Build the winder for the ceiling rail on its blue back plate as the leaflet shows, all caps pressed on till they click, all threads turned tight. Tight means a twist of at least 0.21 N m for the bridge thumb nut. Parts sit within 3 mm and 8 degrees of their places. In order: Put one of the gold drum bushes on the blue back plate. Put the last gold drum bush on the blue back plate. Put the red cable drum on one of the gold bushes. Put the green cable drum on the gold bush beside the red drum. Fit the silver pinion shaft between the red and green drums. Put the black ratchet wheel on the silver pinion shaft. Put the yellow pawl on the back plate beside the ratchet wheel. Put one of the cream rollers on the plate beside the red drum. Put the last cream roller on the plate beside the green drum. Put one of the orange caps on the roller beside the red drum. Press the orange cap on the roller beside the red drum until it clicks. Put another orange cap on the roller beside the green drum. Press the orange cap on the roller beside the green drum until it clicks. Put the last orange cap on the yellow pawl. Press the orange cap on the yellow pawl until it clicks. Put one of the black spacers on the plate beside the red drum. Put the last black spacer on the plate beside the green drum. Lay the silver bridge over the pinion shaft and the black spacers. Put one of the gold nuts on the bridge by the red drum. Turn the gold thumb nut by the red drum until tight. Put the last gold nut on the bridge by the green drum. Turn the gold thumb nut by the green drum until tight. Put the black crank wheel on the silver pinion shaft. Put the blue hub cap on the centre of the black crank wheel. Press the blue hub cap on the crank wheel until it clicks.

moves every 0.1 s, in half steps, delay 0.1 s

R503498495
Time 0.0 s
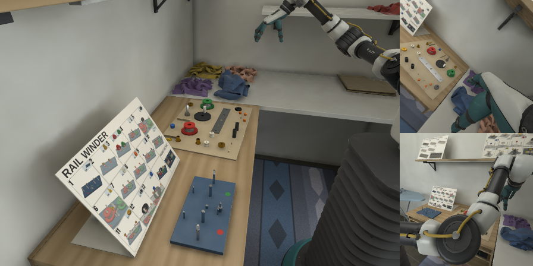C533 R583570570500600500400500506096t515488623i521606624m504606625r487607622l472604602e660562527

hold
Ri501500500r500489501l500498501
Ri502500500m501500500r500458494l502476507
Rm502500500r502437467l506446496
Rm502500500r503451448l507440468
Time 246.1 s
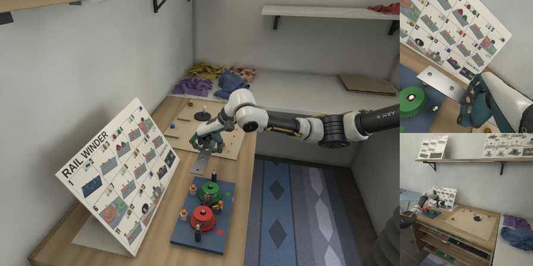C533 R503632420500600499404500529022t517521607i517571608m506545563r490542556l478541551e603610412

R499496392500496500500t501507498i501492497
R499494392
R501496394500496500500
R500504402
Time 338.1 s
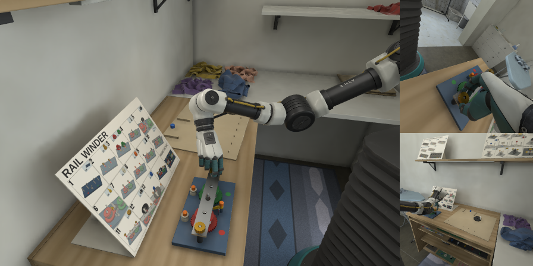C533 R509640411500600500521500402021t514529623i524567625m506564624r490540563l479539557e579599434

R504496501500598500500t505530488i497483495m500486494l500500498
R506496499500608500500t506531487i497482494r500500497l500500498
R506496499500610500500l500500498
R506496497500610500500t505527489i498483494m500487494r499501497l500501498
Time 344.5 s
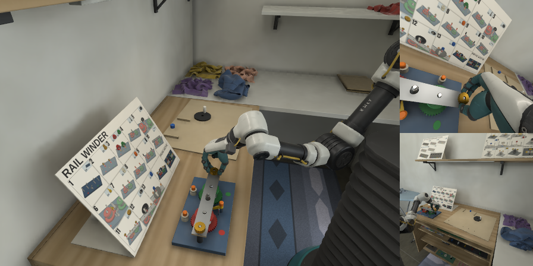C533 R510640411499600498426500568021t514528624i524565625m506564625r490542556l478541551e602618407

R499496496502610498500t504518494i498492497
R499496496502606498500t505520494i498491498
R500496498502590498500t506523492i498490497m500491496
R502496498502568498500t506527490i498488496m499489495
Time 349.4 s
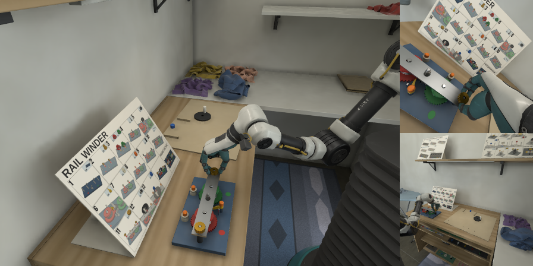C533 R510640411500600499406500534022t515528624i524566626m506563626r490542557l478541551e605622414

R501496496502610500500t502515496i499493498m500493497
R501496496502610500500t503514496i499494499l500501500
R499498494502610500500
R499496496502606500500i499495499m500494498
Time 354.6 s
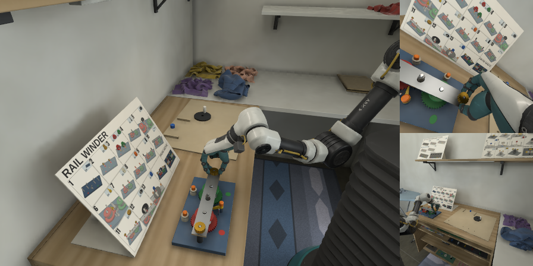C533 R510641412501600499413501550021t514528624i524566626m506563625r490543556l478541551e604620410

R499494494500612502500t505523492
R499494494500612500500t506524492i498486496
R497494496500608500500
R497494496502592502500t507523492i498487496
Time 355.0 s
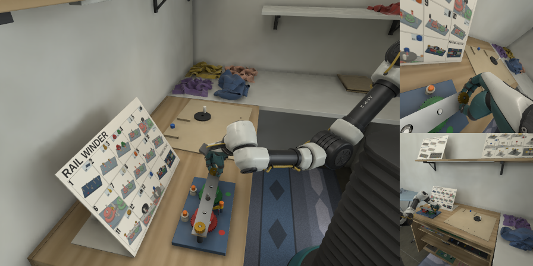C533 R510641411500600499466501594020t513529624i524566625m506563625r490543556l478541551e595612403

R497494496502570502500t507522493
R498494498500542502500t507520494i498488497m500493498
Rt507519494i498489497
Rt507518495m500494498
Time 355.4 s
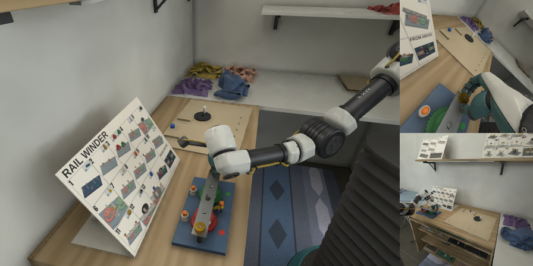C533 R510641411500600500516500599021t513529624i524566626m506563625r490543556l478541551e585599400

Rt507517495i498489497
Rt505513496i499492497m500495498
Rt502505499i499497499m500498499
R498494498500496502500t500499500i500501500m500501500
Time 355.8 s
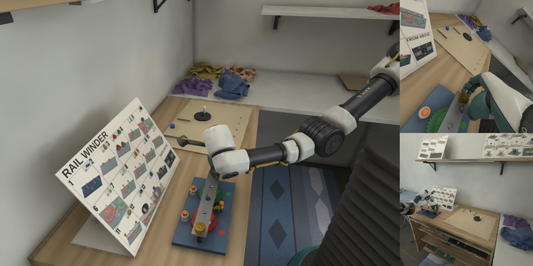C533 R510641411500600500518500598021t514528624i524566625m506563625r490543556l478541551e585599400

R498494498500476502500t500497500i500503500m500503500
R498496500498452502500t500496500i500505500m500505500
R500496500498426500500t501495500m500506500r500498503l501498502
R504496499500406500500t501497500r500498506l501498505
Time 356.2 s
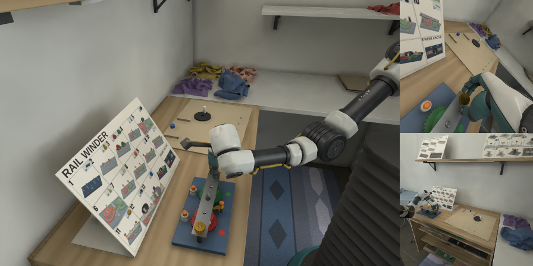C533 R509641411500600499485501599031t513524624i524571626m506569625r490542557l478541551e591607402

R506496499500394502500t501499500m500502500r500498506l500499504
R504496501500390502500t501500500i500499500r500500502l500500505
R502496502502392502500r500500502l500500504
R502498502502392502500r500500502
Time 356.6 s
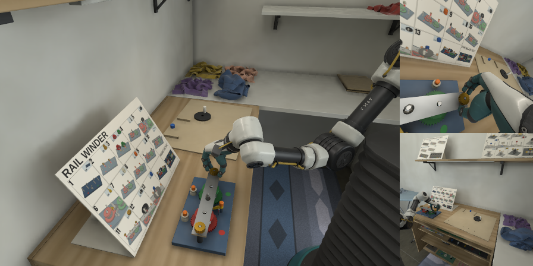C533 R510640411500600500420501561034t514522624i524571626m506571625r490541562l478539558e604620410

R502498500500392502500
R500496500498390502500r500500502l501500501
R500496500498392500500r500500502
R502496500500392500500r500500502
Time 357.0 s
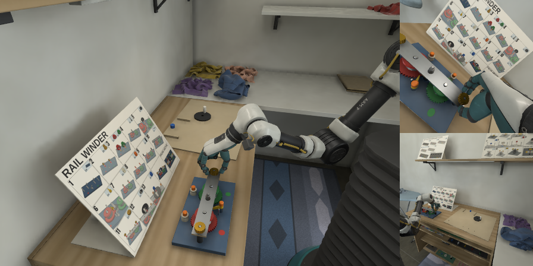C533 R510640411499600500400499496034t515522624i524571626m506571625r490540565l479539559e607624422

R502496500500392500500
R500496500500392500500
R500496500498392498500
R500496500498390498500
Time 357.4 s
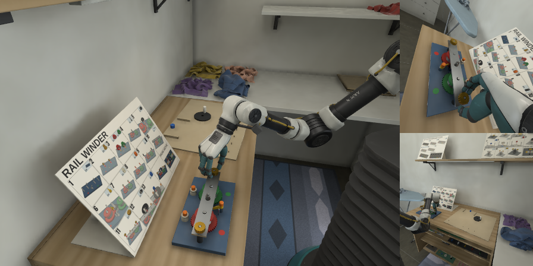C533 R509641411499600501440500420034t515522624i524571626m506571625r490540566l479539560e597616442

R500494500498390498500
R500494500500394498500t500504500i500494500m500495500
R502494498500410500500
R504494497498430500500t500504500i500499499m500495500
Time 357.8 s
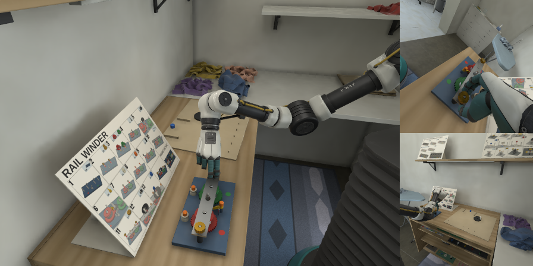C533 R509641411500600500502500400029t515524624i524569626m506569625r490540566l479539560e585605439

R506494499500460500500t500504500m500495500
R504494501500486500500
Rt501504499i499497500m500498499
Rt502517495i499490498m500492496r500500498l500500498
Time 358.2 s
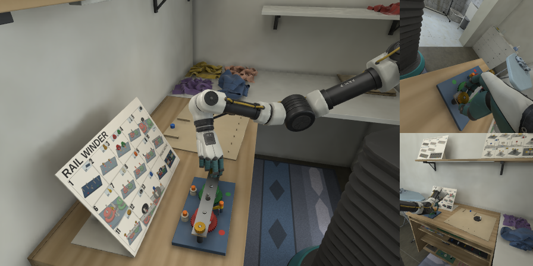C533 R509640411499600499527499404024t515528624i524569625m506565626r490540566l479539560e578597433

R504496499502520500500t504530488i498483495m499485492r500500497
R504496499502542500500t505538482i497479493m499480490r500500497l500500497
R504496501500568500500r500500497
R504496501500586500500t506537482i497478492r500500497l501501498
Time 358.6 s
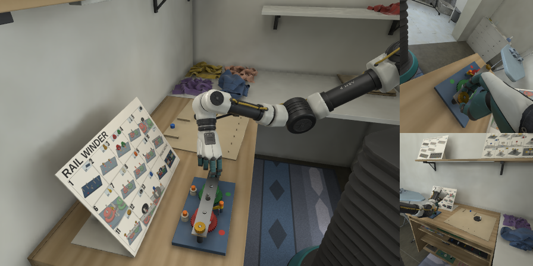C533 R509641411500600500500500400019t513531623i524567625m506563624r490540562l479539556e584604438

R506496499500596500500t506535484i497479493m500483493r500500497l501501498
R506496499498596500500t506531486i497481493m500484493r500500497l501501498
R506496497498598500500t507528489i496484495m499486494l500500498
R506496497500598500500t507523491i497486496m499488495r500501497l500500498
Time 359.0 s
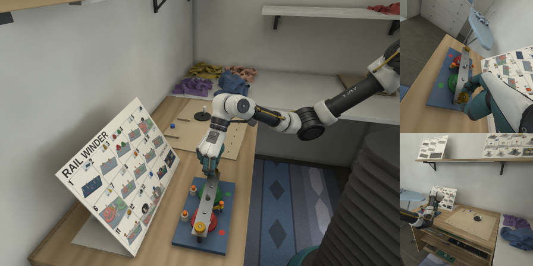C533 R509641412500600500436500423019t513531623i525566625m506563624r490540559l479540554e598616442

R505496495500598500500t506521493i497487496m500490496l500500498
R503496495500598502500t505519494i498487497m500492497l500501498
R503496495500598502500t504518494i498488496r499501499
R503496495500596500500t504518494i498489497m500493497
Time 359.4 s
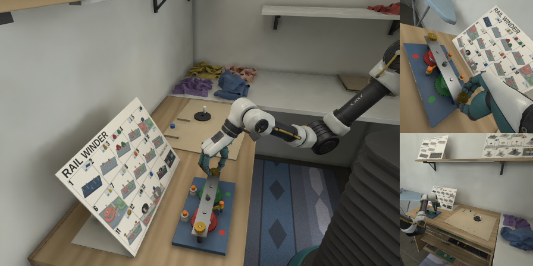C533 R510641412500600499404500474020t514529624i524566625m506562624r490541557l478541552e604622433

R503496493500582500500r500502499
R501496494502564502500t505520494i498488497
R501496496502538502500t505522493m500492497
Rt505523492i498488496
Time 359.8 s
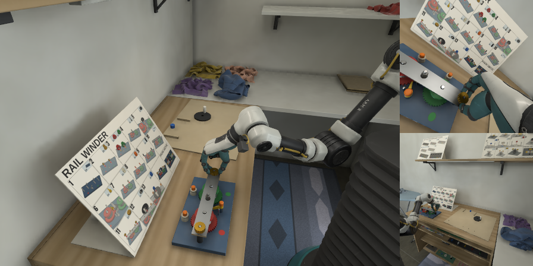C533 R510641412500600500404500526020t514529624i524566625m506562624r490543556l478541551e607623418

hold
Rt505521493
Rt504517495i498491498m500494498
Rt502507498i499496499m500498499
R501496494498496500500t500499500i500501500m500501500
R501496494498478500500t500497500i500503500m500503500
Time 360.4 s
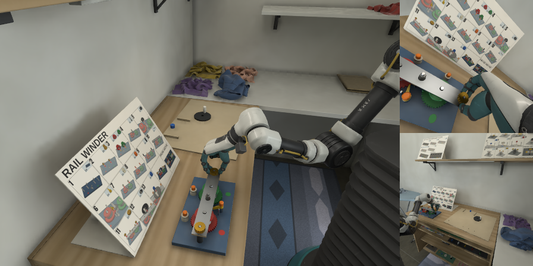C533 R510641412500600500404500528022t513528624i524567625m506563625r490543556l478541551e607623417

R501496496500456500500t500496500i500505500m500505500
R502496498500432500500
R500496500500412500500i500501500
R500496502500402502500t501499500m500502500r500499502l500499502
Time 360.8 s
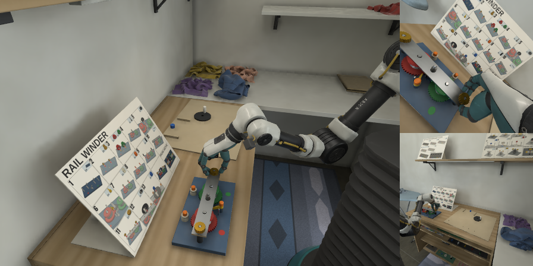C533 R510641411500600500400500492030t513524624i524572625m506568625r490543556l478541551e606624423

R502496500498402502500m500502500r500498506l500498505
R502496500498400500500m501502500r500499505l500499504
R502494498498400500500r500499502
R500494498498400500500r500500502l500500502
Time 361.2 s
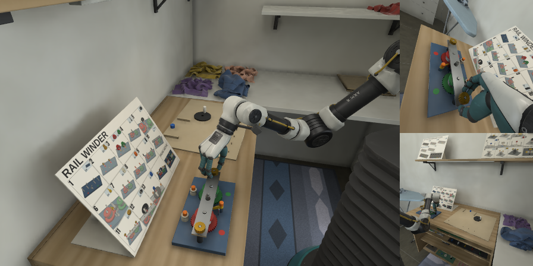C533 R510641411500600500437500422032t514524624i524571625m506570625r490541561l478540556e598617442

R500494498500402500500t501503500i500496500m500496500r500499505l501499504
R500494500498418500500t501502500i500499500m500499500
R502494498498436500500t502515497i499493498m499494498r500500501l501500501
R504494499500464500500t500503500i500495500m500496500r500500501l500500501
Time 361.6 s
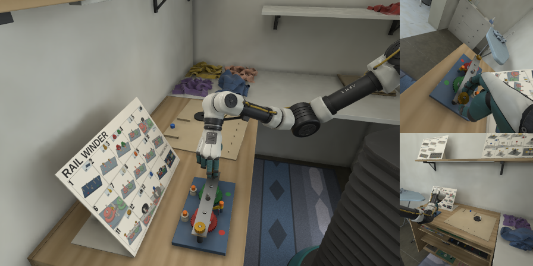C533 R509641411500600500487500401027t515526624i524569625m506568625r490540565l479539559e588608440

R504494497500486500500t500496501i500501500m500497501
Rt501507499i499497500m500499500l500501500
R504496499500502500500t502525492i498490497m500492496r500500497l500500498
R502496502500510500500t503531488i498485495m499488494l501500497
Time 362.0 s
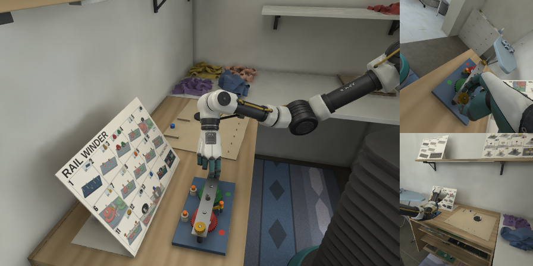C533 R509641411500600499498499400022t515529624i523567625m506565625r490540565l479540559e585605439

R502496500500518500500t503527490i499486496l501500497
R502496498500530500500t504527490i498484496m500486495r500500497
R502496498500538500500t504528489i498484495l500500498
R504496499500542500500t504529489r499500497l500500498
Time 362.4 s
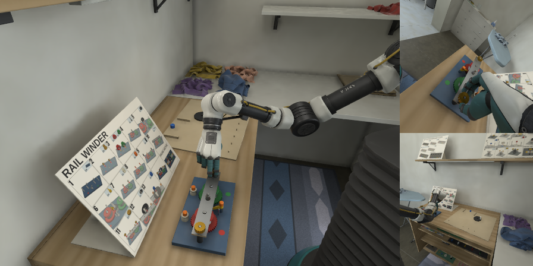C533 R509641411500600499478499402021t515529624i524566625m507564625r491540561l479539556e589609441

R504496499500542500500
R504496499500544500500t504530488m499486494r500501497l500501498
R504496499500544500500t505532487i497484494m498485493l500501498
R504496499500542500500t505530488i497485495m498486494r500501498l500501498
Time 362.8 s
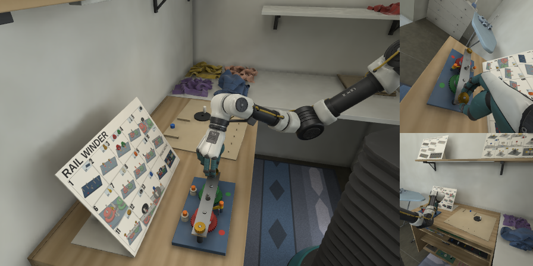C533 R509641411500600499449499414021t513529624i524566625m506564625r490541558l479540553e595614443

R502496500500542500500t506528489i498486495m499487494r500501498l500501498
R502496498500542500500
R504496497502542502500i498485495m501488495r499501499l500501499
R504496497502542502500t506530488i497484495r499501499
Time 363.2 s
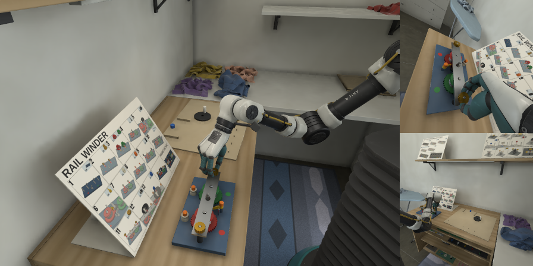C533 R510641412500600499428499431020t513530624i524566625m505563624r490542556l478541551e599617442

R504496497500542500500t507533486i497482494m500486494
R504496497500542500500t508537482i496480493m499483492r500501500
R504496497500542500500t510539481i496479492
R504496497500536500500
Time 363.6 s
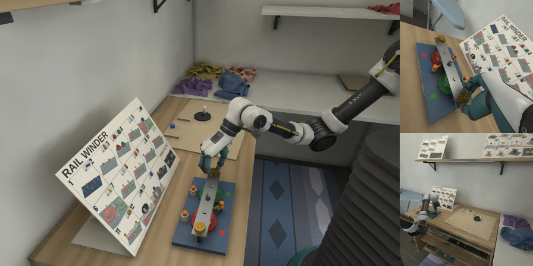C533 R510641412500600499410499456019t512530623i524566625m505563624r490543556l478542551e603621437

R502496498500528500500
R501496496502516500500
hold
hold
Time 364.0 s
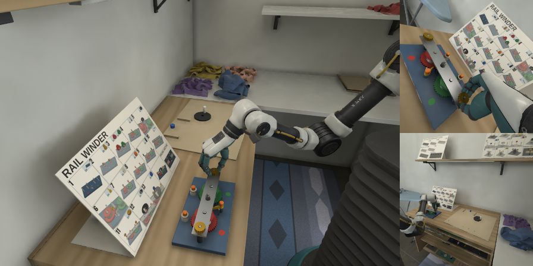C533 R510641412500600500404499472019t512530623i524566625m505563624r490543556l478542551e605623432

R502496498500508500500
R502496498500518500500
R501496496500528500500t512538481
R501496496500534500500
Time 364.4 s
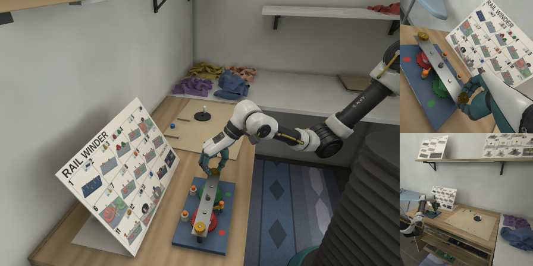C533 R510641412499600499401499483019t512530623i524566625m505562624r490543556l478542551e606623428

R501496496500532500500
R501496496500524500500
R501496496500514500500
hold
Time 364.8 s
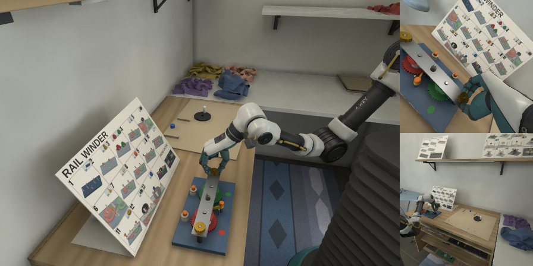C533 R510641412499600499400499500018t511530623i524566625m505562624r490543556l478542551e607624424

Rt514538481m500485493
hold
hold
R501496496500508500500
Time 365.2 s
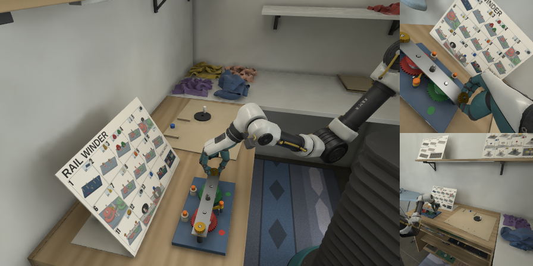C533 R510641412499600499400499501019t512530623i524566625m505562624r490543556l478542551e607624424

R501496496500518498500
R501496496500528498500
R501496496500534500500t514537482
R501496494502532500500
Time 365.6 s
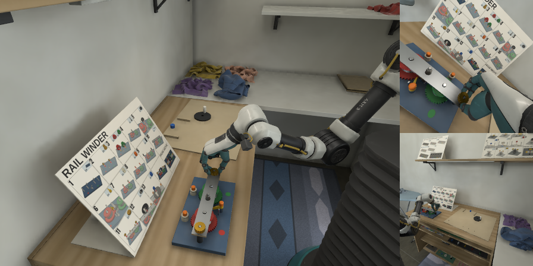C533 R510641412499600499402500518018t512530623i524566625m505562624r490543556l478542551e607624419

R501496494502526500500
R501496496500514500500
Rt516537482m500486494
hold
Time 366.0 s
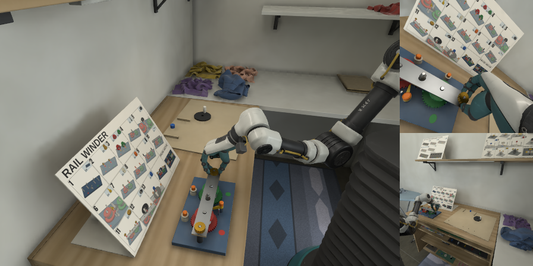C533 R510641412499600500404499529018t511531623i524566625m505562624r490543556l478542551e607623417

hold
R499496496500512500500
R499496496500520498500t517536482
R501496494500524498500
R501496494500524500500
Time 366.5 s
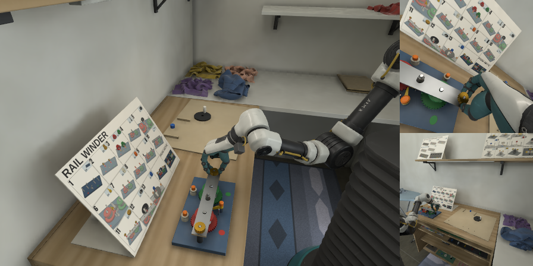C533 R510641412500600499407500537018t511530623i524566625m505562624r490543556l478542551e606622414

R499496494500516500500
Rt519536482m500487494
hold
hold
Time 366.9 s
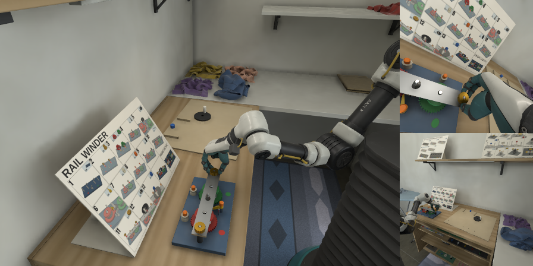C533 R510641412499600500411500545018t511530623i525566625m505562624r490543556l478542551e606622413

Rt511519494i497489497m500494498
R499496494t499500500i500499500m500500501
Rt500498500i500502500m500502500
Rt501497500i500504500m500504500
Rt503492500i500509500m500508500r500499502l500499501
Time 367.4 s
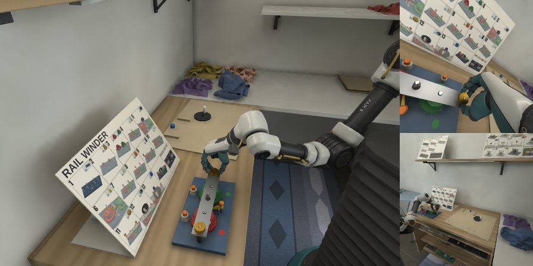C533 R510641411499600499411500546025t509527624i525568625m505565625r490543556l478542551e606622413

Rt505492500i500506500m501509500r500500504l500500503
Rt505495500i499501500m501505500r500499504l500499503
Rt503499500r500497504l501498506
Rr500498504
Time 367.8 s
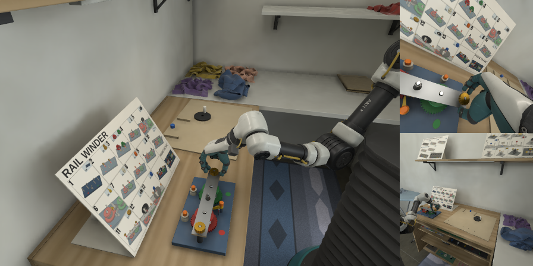C533 R510641411500600499411500546038t515520624i524573625m506573625r490541561l478540555e606622412

Rr500498503l500500503
R504486499t500501500r500500502l500500502
R504470499r500500502
R502458500t500488500i500513500m501513500
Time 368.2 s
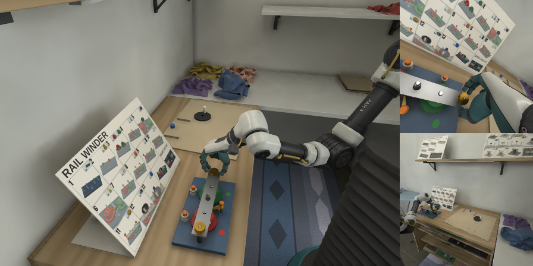C533 R510638411500600499411500546036t515521624i524572625m506572625r490540564l478540559e605621412

R502456500t500480500i500521500m501521500r500501502
R502466500
R502482498t500490500
hold
